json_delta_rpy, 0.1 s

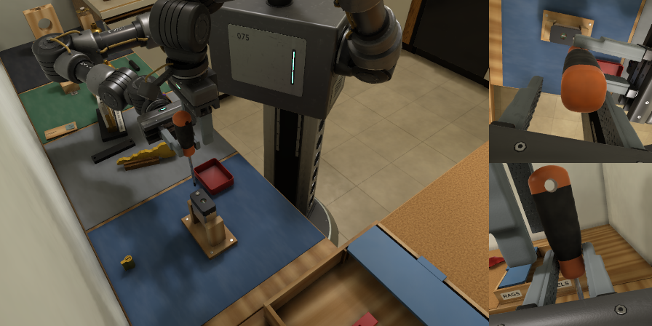R 506 1 1183, 49 87 0, 87 -49 0, 27. L 482 20 1219, 0 0 -100, -49 -87 0, 59. Base. Camera 920 370 1689, -60 -35 -72, -46 89 -4

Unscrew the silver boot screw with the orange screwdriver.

{"right": {"grip": 0.00}, "left": {"position": {"x": 7.3, "y": -4.3, "z": 0.0}}}
